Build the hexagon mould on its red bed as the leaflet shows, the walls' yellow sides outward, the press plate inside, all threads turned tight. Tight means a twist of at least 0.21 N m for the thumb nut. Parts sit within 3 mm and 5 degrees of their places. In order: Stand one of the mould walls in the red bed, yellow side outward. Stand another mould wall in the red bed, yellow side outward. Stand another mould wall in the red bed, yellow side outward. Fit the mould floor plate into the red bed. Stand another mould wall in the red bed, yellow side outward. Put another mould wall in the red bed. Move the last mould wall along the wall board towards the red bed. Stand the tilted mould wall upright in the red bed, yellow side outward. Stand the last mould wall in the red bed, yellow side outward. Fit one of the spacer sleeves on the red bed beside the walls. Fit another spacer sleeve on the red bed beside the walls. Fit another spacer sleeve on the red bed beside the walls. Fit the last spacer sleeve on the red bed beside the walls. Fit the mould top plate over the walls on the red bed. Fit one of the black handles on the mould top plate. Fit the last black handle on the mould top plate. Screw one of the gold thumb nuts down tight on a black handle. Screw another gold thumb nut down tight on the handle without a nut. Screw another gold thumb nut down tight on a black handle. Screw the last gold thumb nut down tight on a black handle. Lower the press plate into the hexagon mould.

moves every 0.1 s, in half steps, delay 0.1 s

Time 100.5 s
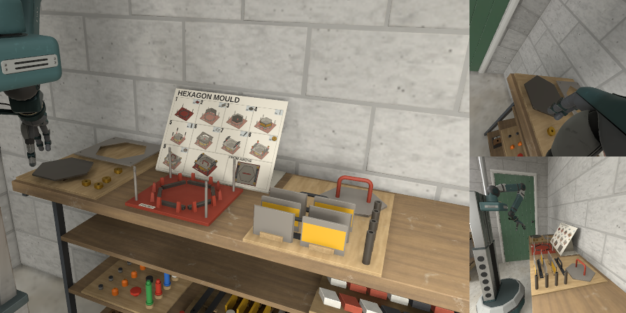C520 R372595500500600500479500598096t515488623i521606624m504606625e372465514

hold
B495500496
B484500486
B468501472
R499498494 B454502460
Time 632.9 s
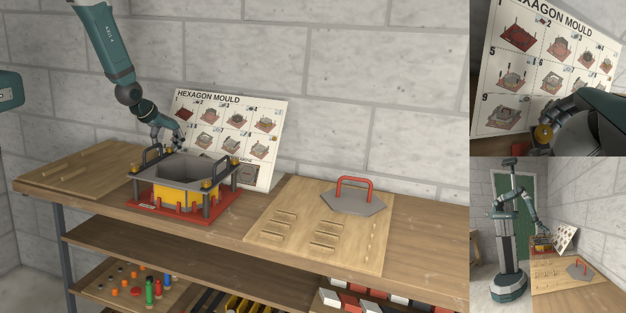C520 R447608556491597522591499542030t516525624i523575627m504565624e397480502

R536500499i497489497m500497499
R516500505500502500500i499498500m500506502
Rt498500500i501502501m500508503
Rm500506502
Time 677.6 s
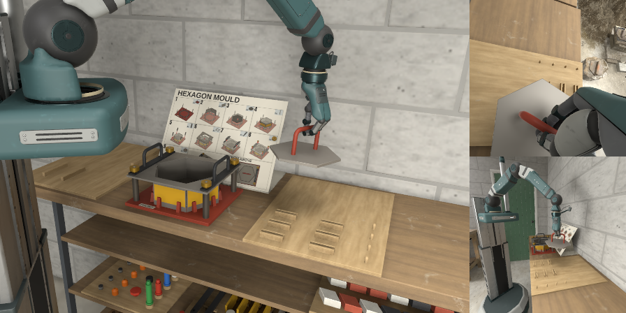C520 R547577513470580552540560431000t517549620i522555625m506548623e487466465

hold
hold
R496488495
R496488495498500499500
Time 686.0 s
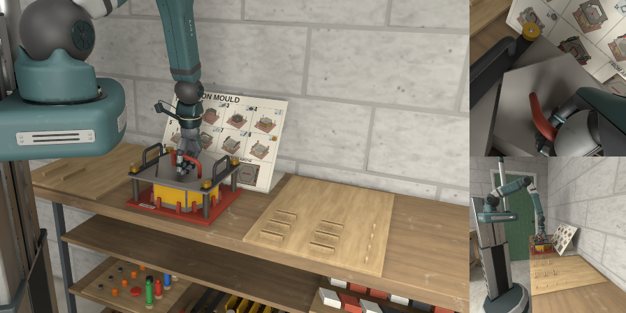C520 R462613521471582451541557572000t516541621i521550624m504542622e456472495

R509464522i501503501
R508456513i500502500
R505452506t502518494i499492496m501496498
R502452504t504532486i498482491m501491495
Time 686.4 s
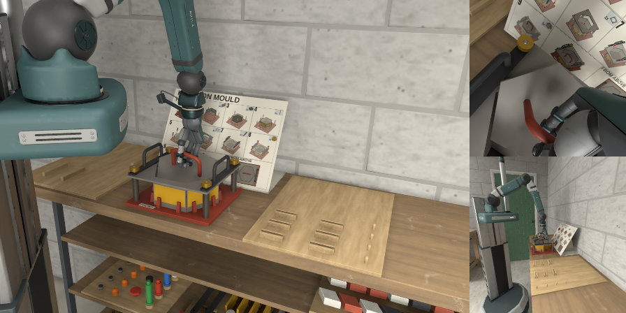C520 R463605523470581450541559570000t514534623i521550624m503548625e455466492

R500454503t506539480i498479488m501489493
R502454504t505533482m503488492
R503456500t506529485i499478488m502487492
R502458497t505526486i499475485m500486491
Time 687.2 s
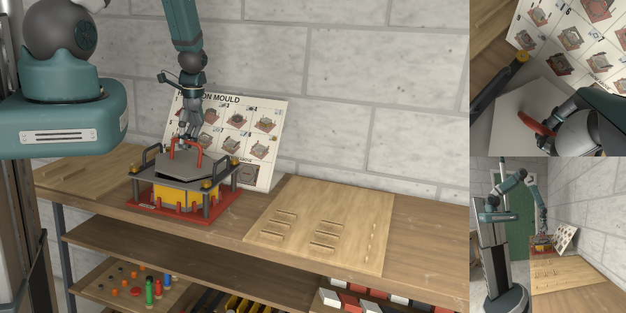C520 R463594524470580448540561569000t514545621i521551624m505548625e452459487

hold
hold
hold
R500492500
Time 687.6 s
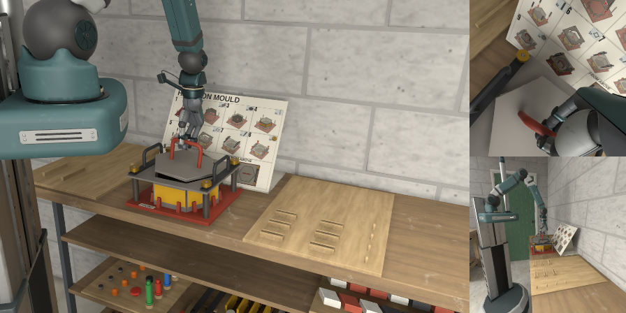C520 R463594524469579448540561569000t514545621i521551624m505548625e452459487

hold
Rt505525487i497474485
hold
hold
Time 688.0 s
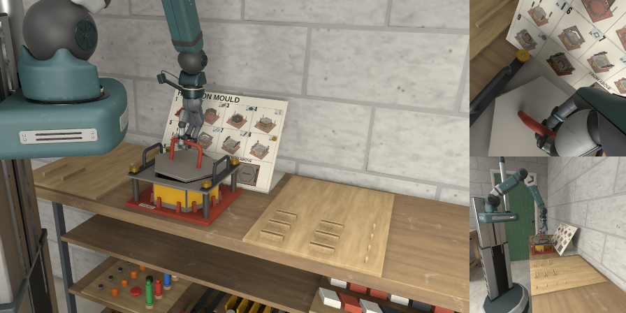C520 R463594524470579448540561569000t514544621i521550624m505548625e452459487

R506484502503504500500
R508480503503508500500
R506480505t506529484i497478488m501488493
R503486502
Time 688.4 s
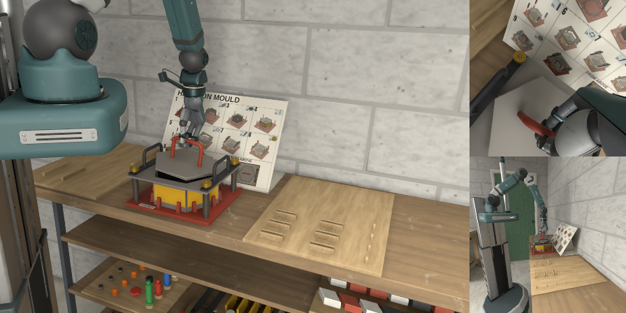C520 R464592524468580449543560567000t514545621i521551624m504548625e453458486

hold
R500492500501500498500
hold
R499492502501498498500
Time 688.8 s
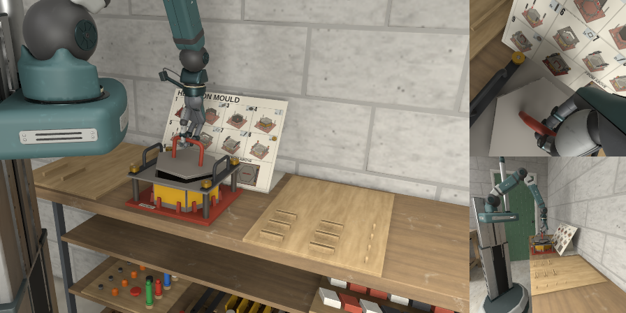C520 R464592524468580449543560567000t514545621i522551625m503548625e453458486

R498492503501496498500
Ri497476487
hold
hold
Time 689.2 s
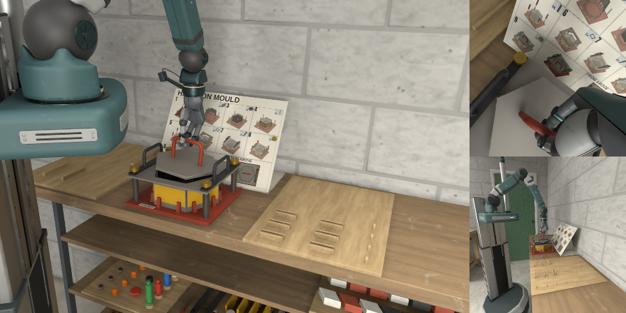C520 R463593525469580448541560568000t514546621i521551625m503548625e452458487

R500492500
R500494500501502498500
R500498500
R500502500
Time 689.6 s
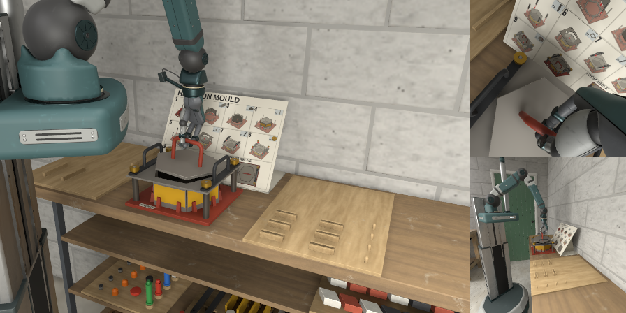C520 R463593525468580449542560568000t514546621i521552625m503548625e452459487

R500506500
R500512500
R500520500
R501530498
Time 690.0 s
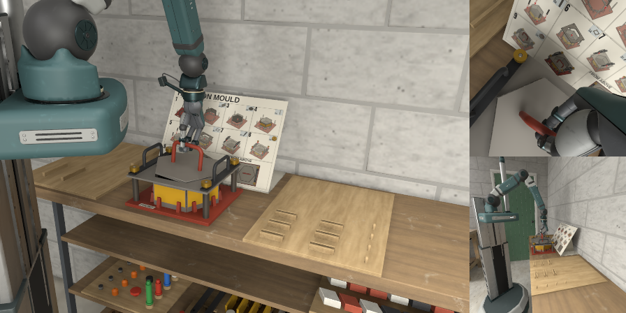C520 R463598525468580449542560568000t514546621i521552625m503548625e453462489

R501540498
R500544500
R502538501
R500528500
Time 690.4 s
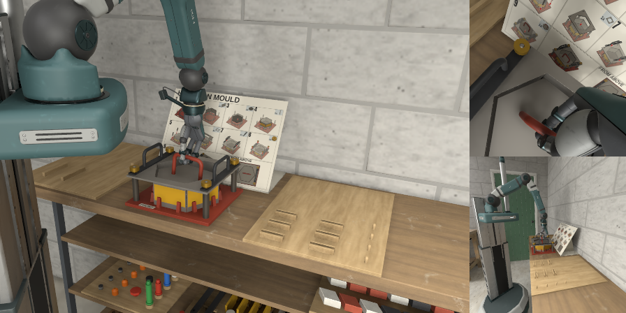C520 R463608524468579448542561568000t514546621i521552625m503548625e455469494

R502516501
R500508500
R500504500
R500504500
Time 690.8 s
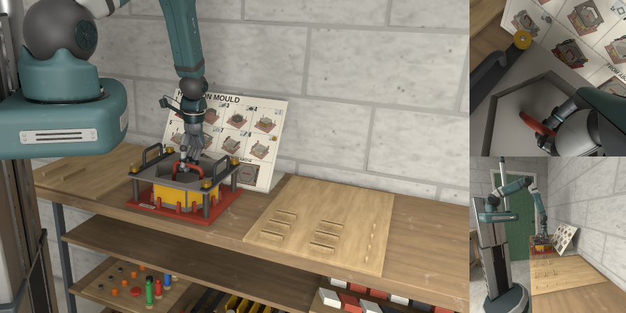C520 R463612525468580449542560568000t514546621i521552625m503548625e456473495

R503504500
R503506500
hold
Rt505529483
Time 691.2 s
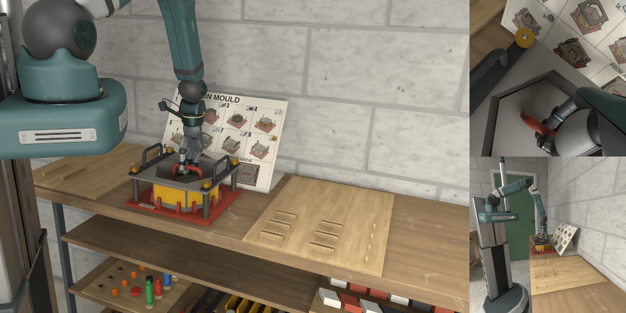C520 R462614525469580449542560568000t514546621i521552625m503547624e456474496

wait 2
R505502494500500500500t502516493i498487494m501495497
Rt501500500i500499500m500499500
Rt500498500i501502500m500502500
Rt501496500i502503500m500504500
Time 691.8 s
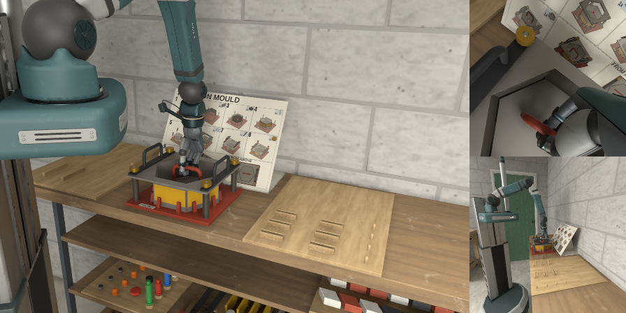C520 R463615525469580449542560568000t514544622i521554625m503548625e457475496

Rt500489501i500510499m499516499
R498500499t500480502i500519499m499520501
Rt500483502i500516500m501516500
Ri500508501m501510501
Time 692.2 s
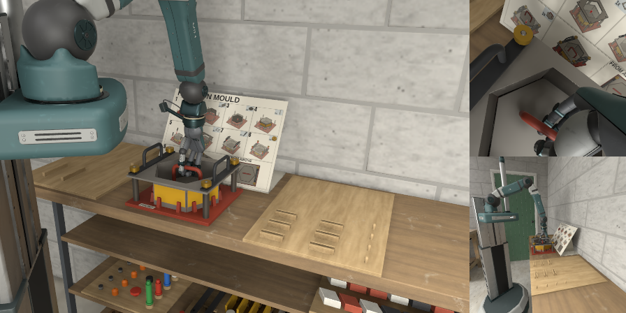C520 R463614524469580449542560568021t514530623i522567625m502565625e457474496

Rt500495501m501505500
hold
R502494504
R506486512
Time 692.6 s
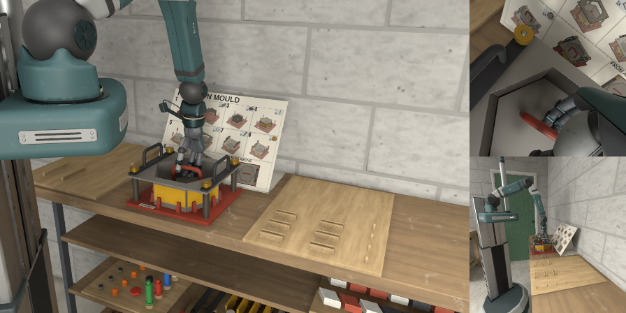C520 R463614524469580449542560568034t514523624i522571626m504571625e457474496

R510476517t501500500
R510464517
R508454513
R506446509
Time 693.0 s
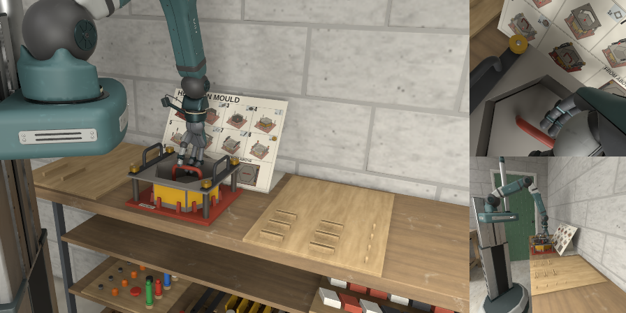C520 R465609528469580449542560568034t515523624i522571626m504572625e456470494

R505444506
R503446502
R502444501
R500434500
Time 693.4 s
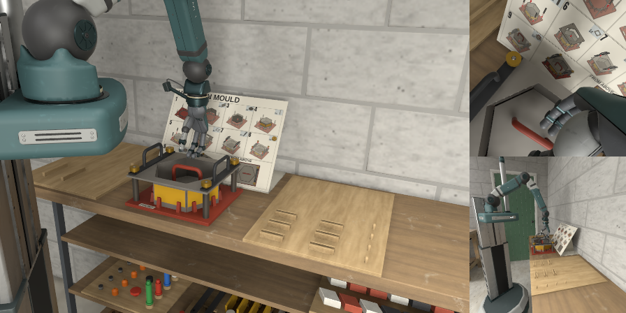C520 R466598529469580449542560568034t515523624i522571626m504572625e454463490

R500436500
R498452499
R500472500
R502486501
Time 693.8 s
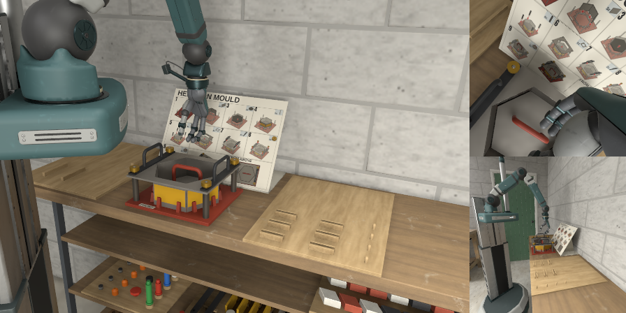C520 R465586529469580449542560568034t515523624i522571626m504572625e452456485

hold
hold
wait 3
R502500501
hold
